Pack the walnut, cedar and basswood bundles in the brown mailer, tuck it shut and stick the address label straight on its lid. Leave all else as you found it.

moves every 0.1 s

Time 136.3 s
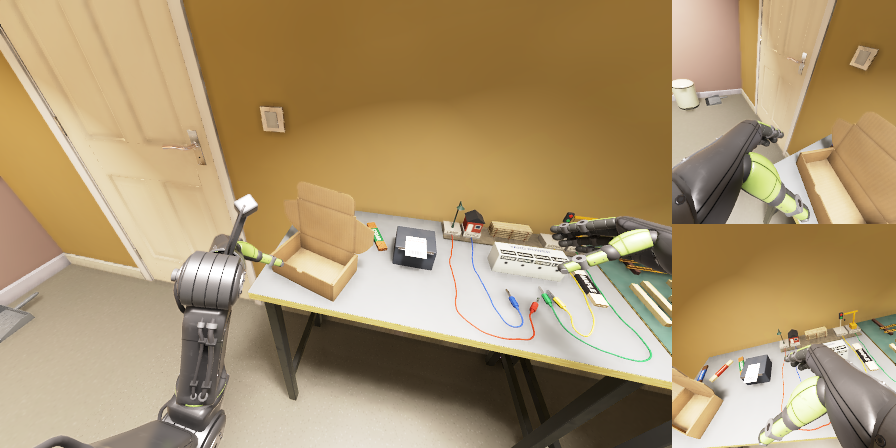C536 R595571332432562540554506584096t515488623i521606624m504606625r487607622l472604602e617595238 L456591352537569562586500449096t515512623i521394624m504394625r487393622l472396602e439627285 E516536

R499499499 L499499499
R499496499 L499497499
R499489499e500491500 L499490499e500491500
R499481499e500482500 L499481499e500482499
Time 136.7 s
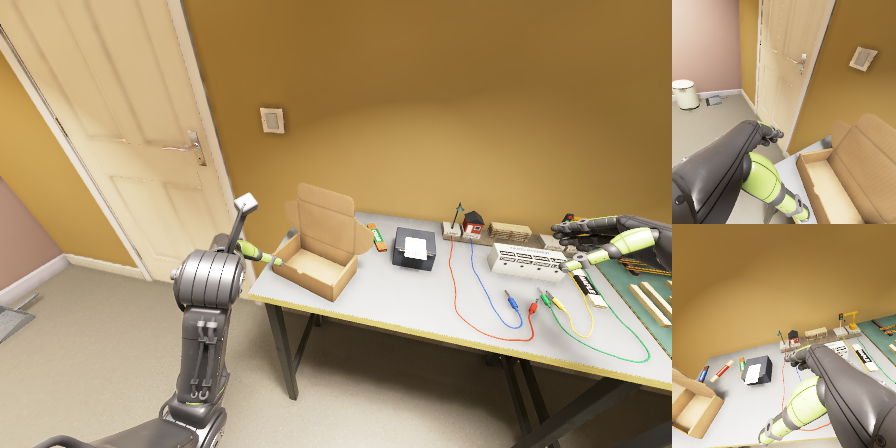C536 R595570332432562540554506584096t515488623i521606624m504606625r487607622l472604602e617596239 L456591352537569562586500449096t515512623i521394624m504394625r487393622l472396602e439628285 E516536

R499475499e500477501 L499475500e500477501
R498474499e501476502 L499474500e501476505
R498475500e501477502 L498476499e501478504
R499478499e500480501 L498479499e500480500
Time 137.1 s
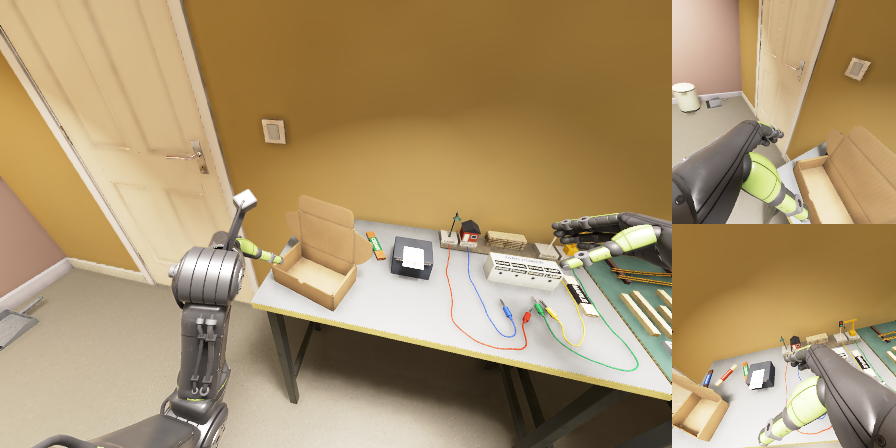C536 R595569332432562540554506584096t515488623i521606624m504606625r487607622l472604602e617595239 L456589352537569562586500449096t515512623i521394624m504394625r487393622l472396602e439627287 E516536

R499482499e499482499 L499482499e499482496
R499489499e499487497 L499489499e498487492
hold
hold
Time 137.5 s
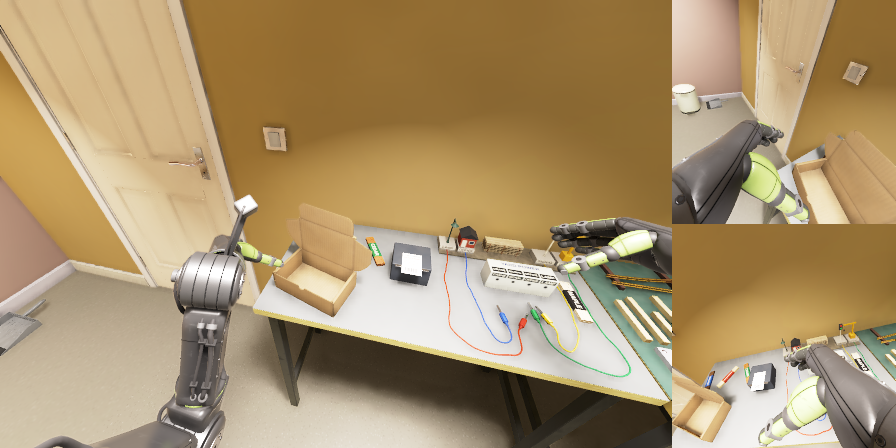C536 R595571332432562540554506584096t515488623i521606624m504606625r487607622l472604602e617595238 L456592352537569562586500449096t515512623i521394624m504394625r487393622l472396602e438627284 E516536

hold
R499497499
hold
Lm500501500
Li498500500m500515500r500508501l500501501
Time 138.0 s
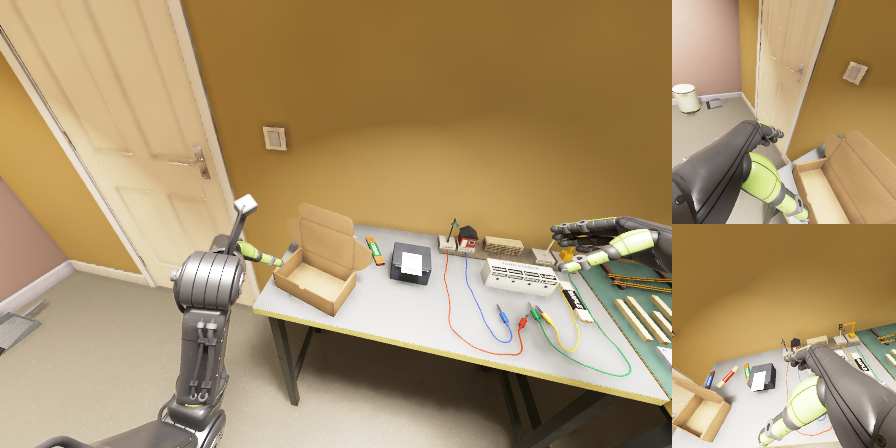C536 R595571332432562540554506584096t515488623i521606624m504606625r487607622l472604602e617595238 L456591352537569562586500449096t515512623i521394624m504394625r487393622l472396602e439627284 E516536

Li496500500m500547485r500538496l502520507
Li495500500m501556465r502563471l505552499
Lm502543453r502555450l507563472
Li498500500m502519463r502529451l505543452
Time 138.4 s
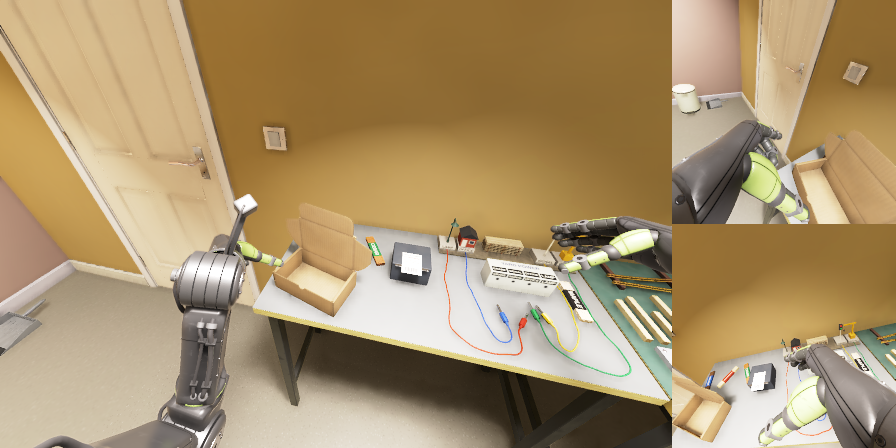C536 R595571332432562540554506584096t515488623i521606624m504606625r487607622l472604602e617595238 L456591352537569562586500449074t515512623i516395624m505451593r489454596l476446602e439627284 E516536

L499499499r501506471
Ll500500480
Lr501499497
Rm500499500 Lm500500499l501500498
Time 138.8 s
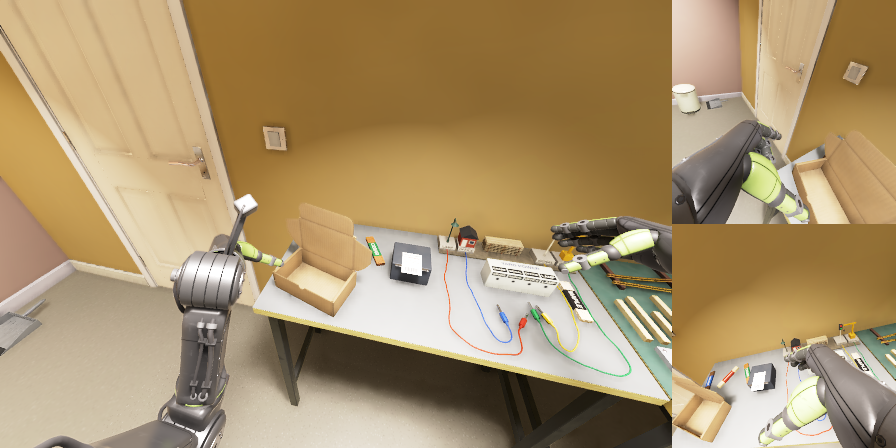C536 R595571332432562540554506584096t515488623i521606624m504606625r487607622l472604602e617595238 L456591352537569562586500449071t515512623i516395624m506457575r490460567l478461561e439627285 E516536

Ri498500500m500485500r500492501l500499501 Lr500500499
Ri496500500m500453485r500462496l502480507
Ri495500500m501444465r502437471l505448498
Rm502456453r502445450l507437472
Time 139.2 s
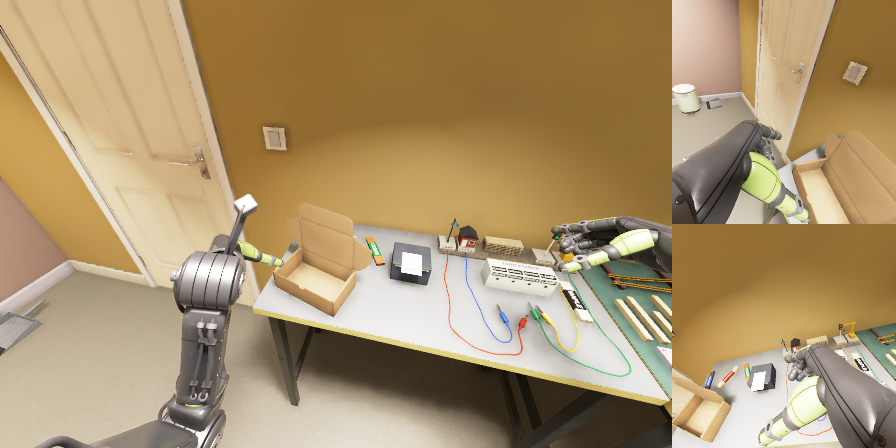C536 R595571332432562540554506584081t515488623i518606624m504563612r487568617l474582609e617595238 L456591352537569562586500449072t515512623i516395624m506456574r490460566l479461560e439627285 E516536

Ri498500500m502481463r502471451l505457452
Rr501494471l503484462
Rl500499483
Rm500500498r501501497l500501495
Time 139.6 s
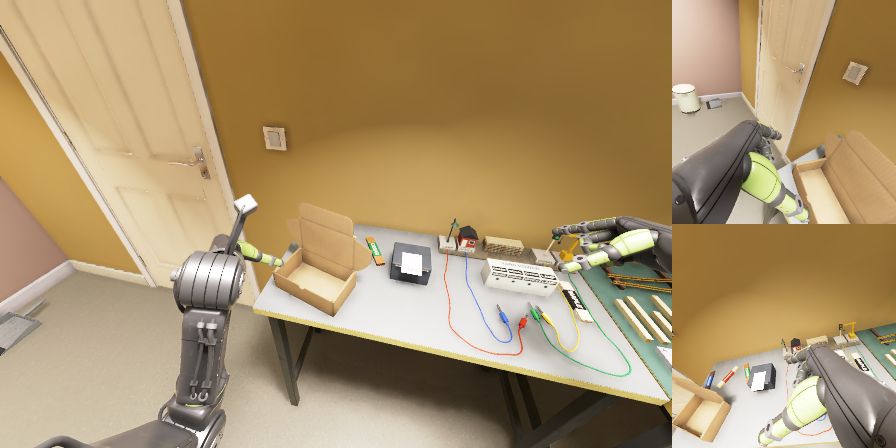C536 R595571332432562540554506584072t515488623i516605624m506544575r490539568l479538564e617595238 L456591352537569562586500449072t515512623i516395624m506456574r490460566l479461560e439627285 E516536

Rl500501497 B501499503
Rr500501499l500501497 B505498510
B511495521
B516493533
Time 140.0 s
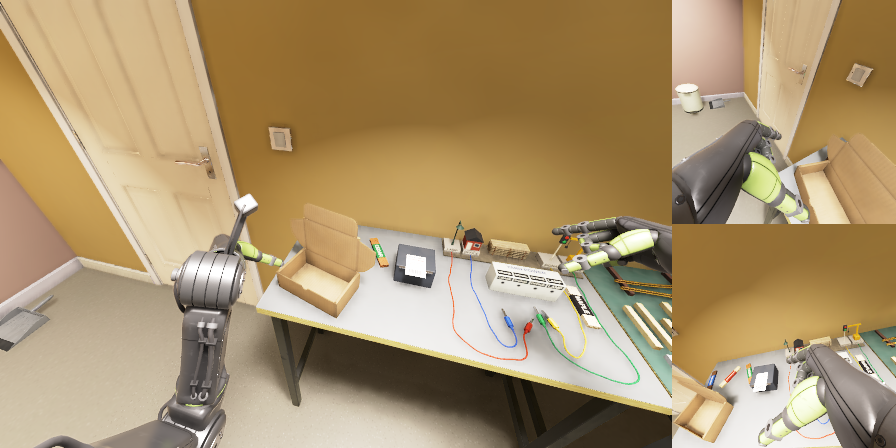C535 R596571332432562540554505584072t515488623i516605624m506544574r490541566l478539560e617595239 L456591353537568563586500449072t515512623i516395624m506456574r490460566l479461560e439627286 E516536

B521491544
Rl501500500 B526489552
B530487560
B534486567
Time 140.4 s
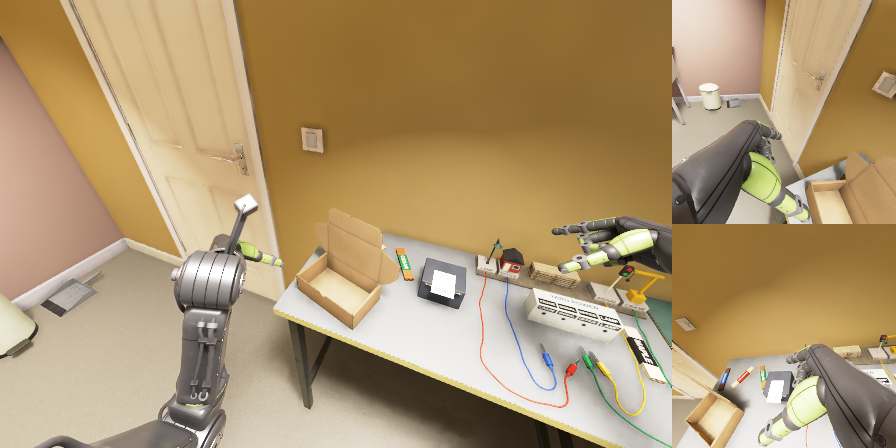C536 R595571332432562540554506584072t515488623i516605624m506544574r490541566l479539560e617595239 L456591353537569562586500449072t515512623i516395624m506456574r490460566l479461560e439627285 E516536

B536486572
B538485575
B538485577
B539485578
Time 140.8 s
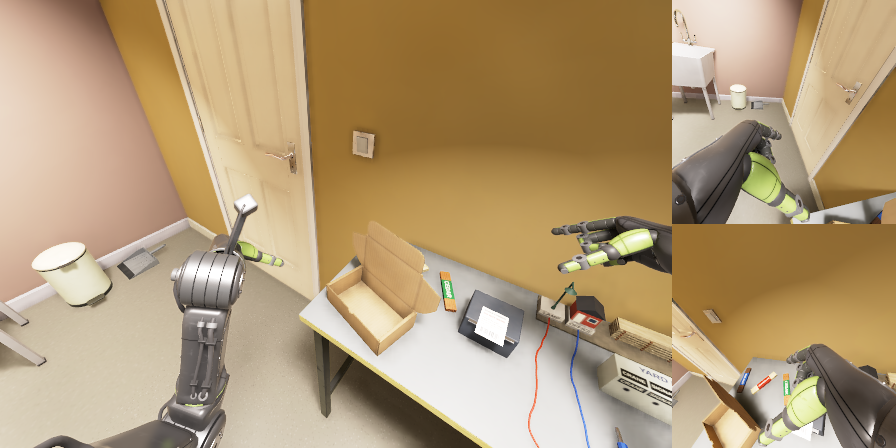C536 R595571332432562540554506584072t515488623i516605624m506544574r490541566l479539560e616595238 L456591353537569562586500449072t515512623i516395624m506456574r490460566l479461560e438627285 E516536

B538485576
B536485572
B533487567
B530488561
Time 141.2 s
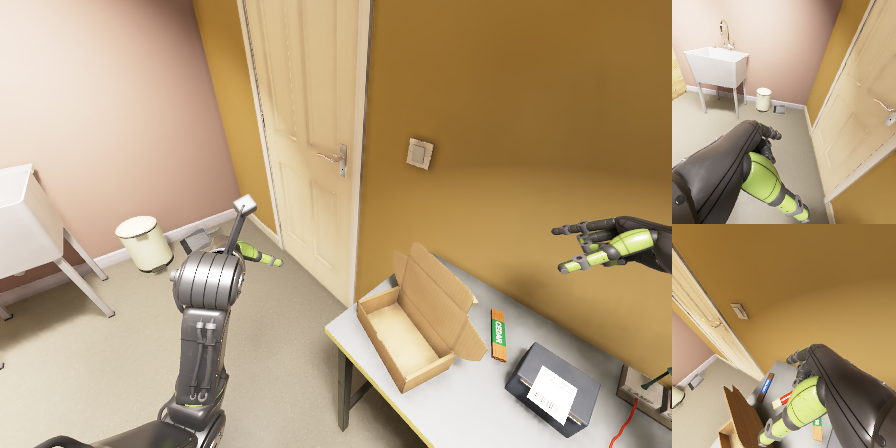C536 R595571332432562540554506584072t515488623i516605624m506544574r490541566l479539560e616595238 L456591352537569562586500449072t515512623i516395624m506456574r490460566l479461560e438627284 E516536

B526489553
B521491544
B516493534
B511495523
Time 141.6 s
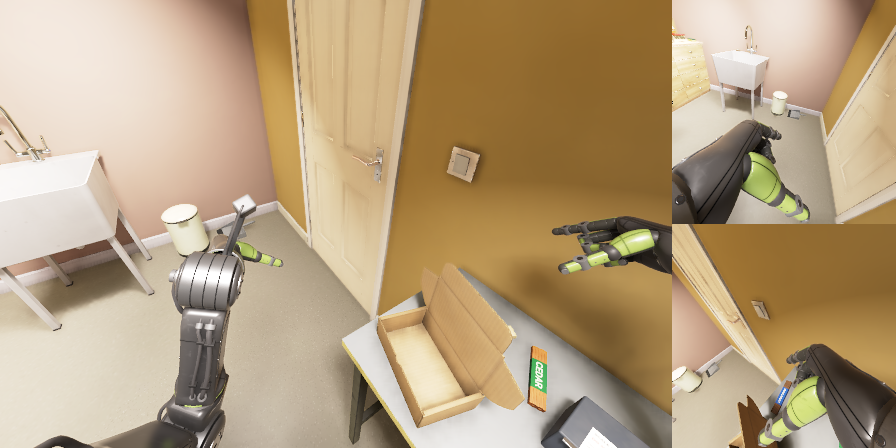C536 R595571331432562540554506584072t515488623i516605624m506544574r490541566l479539560e616595237 L456591352537569562586500449072t515512623i516395624m506456574r490460566l479461560e438627284 E516536

B506497511
hold
hold
hold
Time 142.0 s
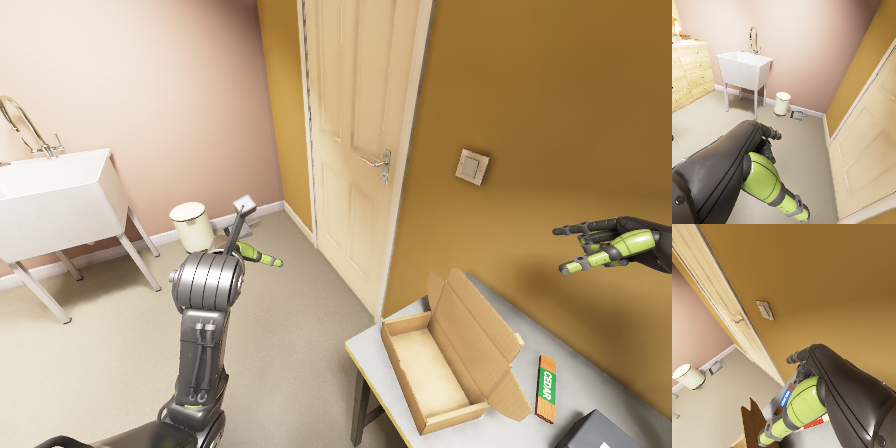C536 R595571331432562540554506584072t515488623i516605624m506544574r490541566l479539560e617595238 L456591352537569562586500449072t515512623i516395624m506456574r490460566l479461560e438627284 E516536

hold
hold
E497502
E478512
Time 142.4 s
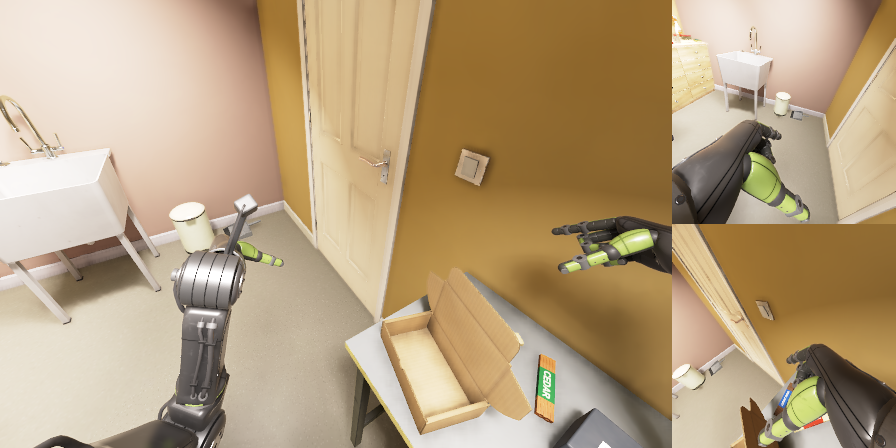C536 R595571332432562539554506584072t515488623i516605624m506544574r490541566l479539560e617595238 L456591352537569562586500449072t515512623i516395624m506456574r490460566l479461560e438627284 E515536

E448530
E416549
E396560
E396560
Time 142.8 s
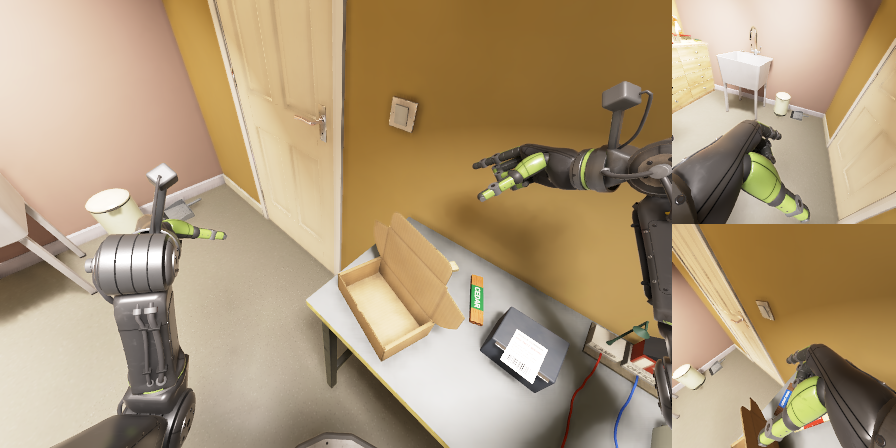C545 R561567358424562518527506596072t515488623i516605624m506544574r490541566l479539560e609592274 L422588337517569571597500476072t515512623i516395624m506456574r490460566l479461560e425624267 E499545

E416548
E450529
hold
hold
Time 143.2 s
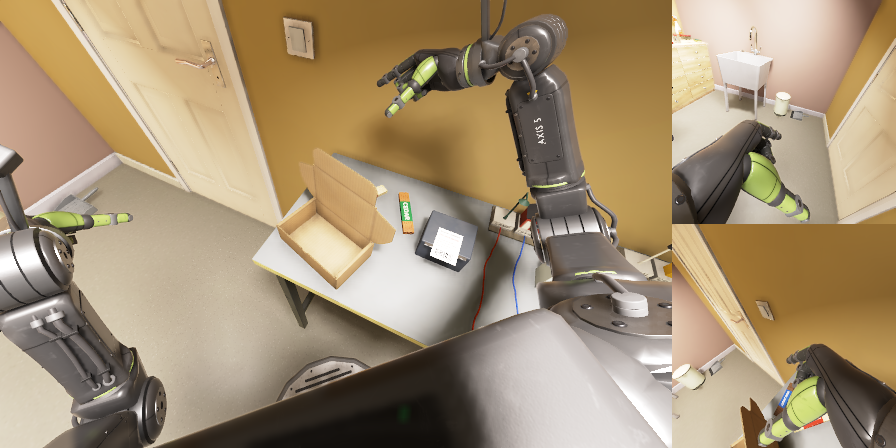C555 R523564373422562496499506600072t515488623i516605624m506544574r490541566l479539560e592589306 L395585314497569573600500504072t515512623i516395624m506456574r490460566l479461560e418621247 E482555

hold
hold
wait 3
R498498498500500501500
R496496496498500503500
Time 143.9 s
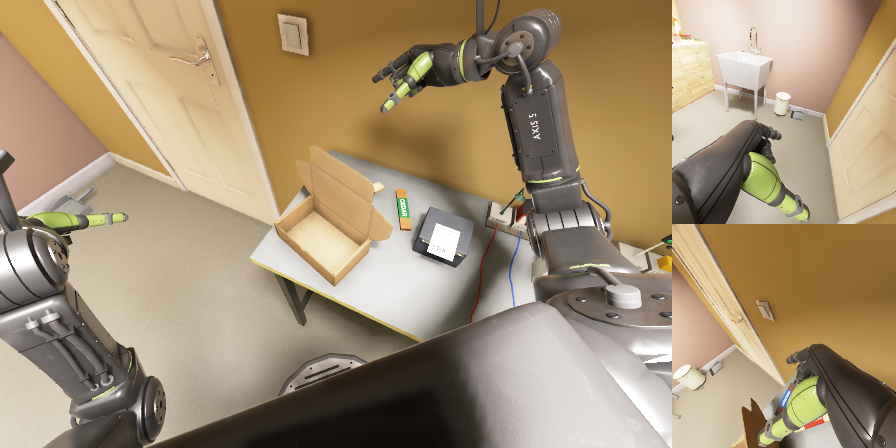C555 R521564373421561495499506600072t515488623i516605624m506544574r490541566l479539560e591589307 L395585313496569573600500505072t515512623i516395624m506456574r490460566l479461560e418621247 E482555

R492494494497499506500e501499500
R489491492495499509500e503498499
R486488490493499512500e503498499
R484485489491499515500e503498499
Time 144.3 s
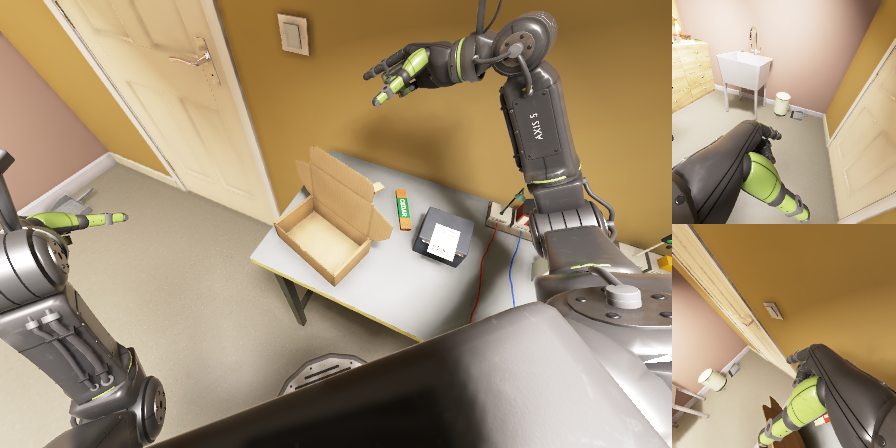C555 R516560370413547489496514599072t515488623i516605624m506544574r490541566l479539560e592588307 L395585313496569573600500505072t515512623i516395624m506456574r490460566l479461560e418621247 E482555

R482483486488498518500e503498499
R481480484485498520500e503499499
R482477483482498522500e504498498
R482474482478497524500e504497498
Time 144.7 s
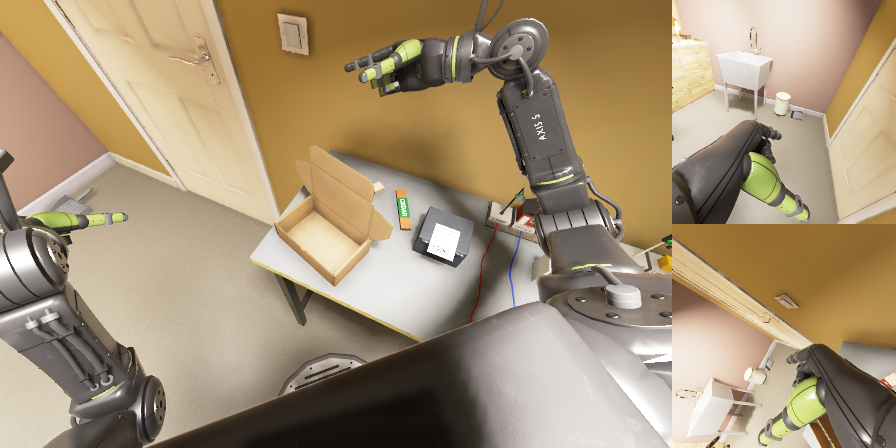C555 R507549363403513479485535593072t515488623i516605624m506544574r490541566l479539560e594587306 L395585313496569573600500505072t515512623i516395624m506456574r490460566l479461560e418621247 E482555

R484472481474496526500e504498498
R487471482470495527500e504498498
R490470484466495527500e506497497
R493469487462494528500e506496497
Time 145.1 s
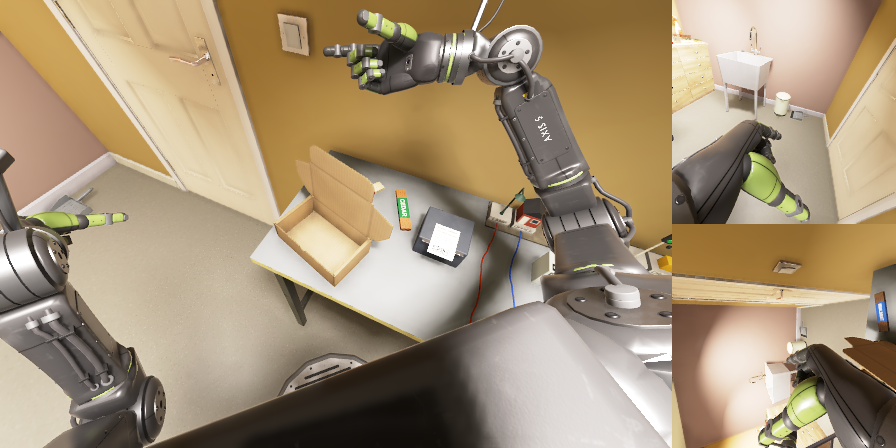C555 R502535356410463479459562567072t515488623i516605624m506544574r490541566l479539560e596586305 L395585313496569573600500505072t515512623i516395624m506456574r490460566l479461560e418621247 E482555

R497470491458493529500e505497497
R500472496454491529500e505497497
R504474501450490529500e505496498
R507477508446489529500e505496498
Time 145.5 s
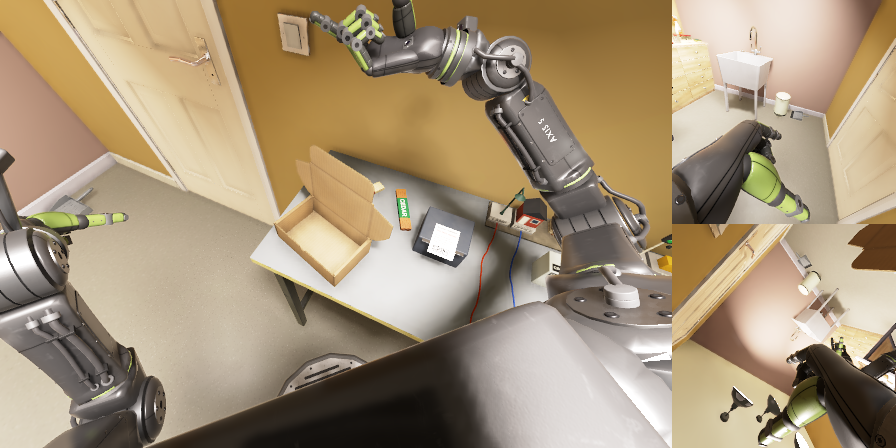C555 R504522358438422513423563512072t515488623i516605624m506544574r490541566l479539560e599583304 L395585313496569573600500505072t515512623i516395624m506456574r490460566l479461560e418621247 E482555

R510483515444488530500e505496498
R512488520443488531500e504496498
R514495524443488531500e504496498
R515501527444489530500
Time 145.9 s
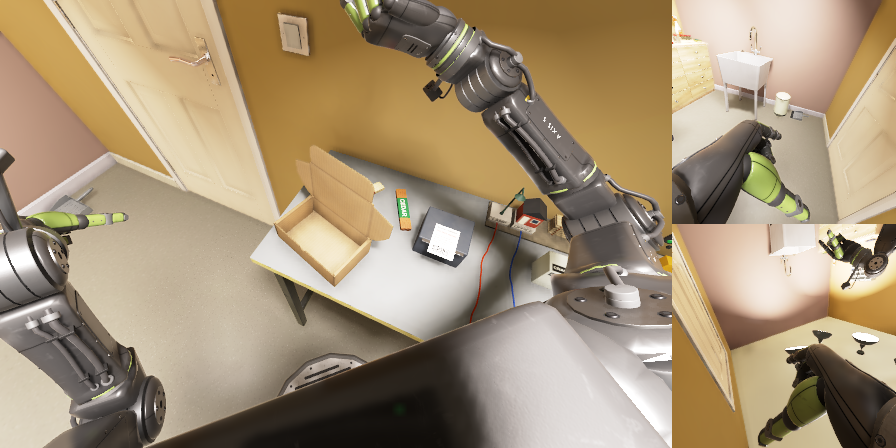C555 R511519370468436570407506463072t515488623i516605624m506544574r490541566l479539560e601581303 L395585313496569573600500505072t515512623i516395624m506456574r490460566l479461560e418621247 E482555

R515508528445491530500
R514513527447493529500
R512519524448494528500
R510525520450496527500
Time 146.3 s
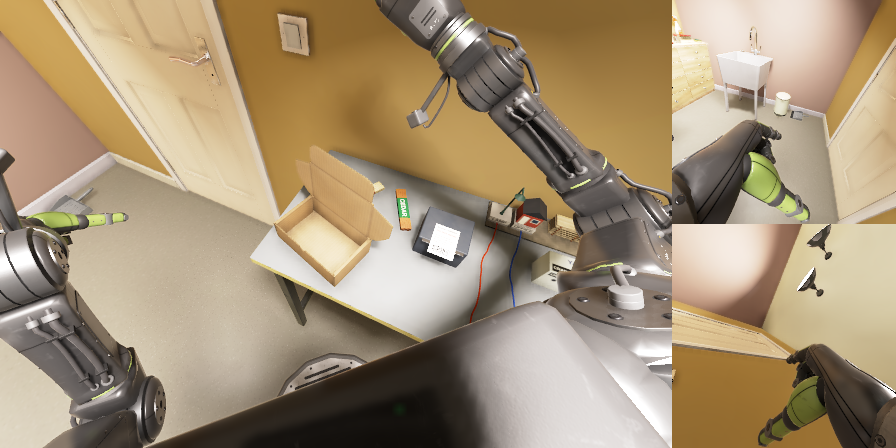C555 R518528383476494597424439477072t515488623i516605624m506544574r490541566l479539560e603578302 L395585313496569573600500505072t515512623i516395624m506456574r490460566l479461560e418621247 E482555

R508529515451497526500
R505532509452498524500
R503534503454499522500
R501535497456500519500
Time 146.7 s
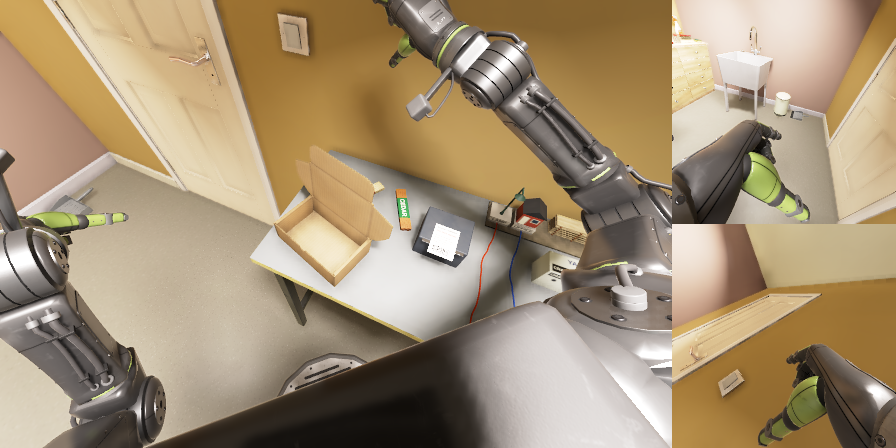C555 R520545386465548580453417530072t515488623i516605624m506544574r490541566l479539560e605576302 L395585313496569573600500505072t515512623i516395624m506456574r490460566l479461560e418621247 E482555

R499535492458501517500
R498533487460502515500
R497531483462502512500
R497528479464502510500
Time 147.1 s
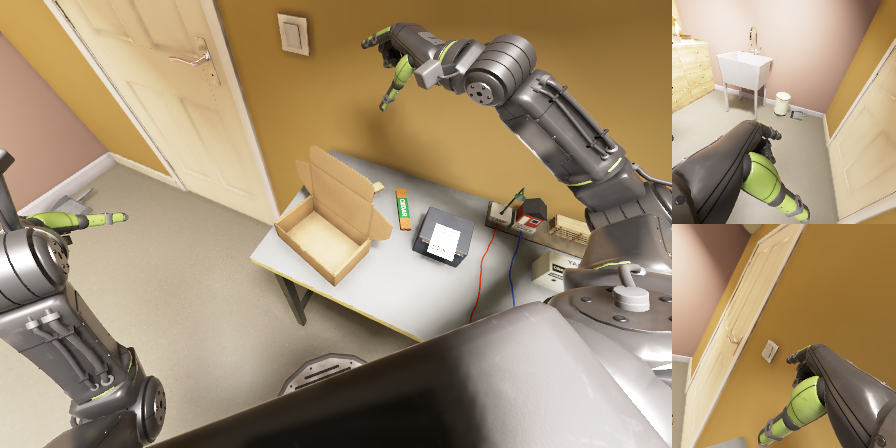C555 R519561379452577543472440575072t515488623i516605624m506544574r490541566l479539560e605574302 L395585313496569573600500505072t515512623i516395624m506456574r490460566l479461560e418621247 E482555

R498525477467502508500
R498521477470503506500e503494500
R498517477474503505500
R499514478477502503500
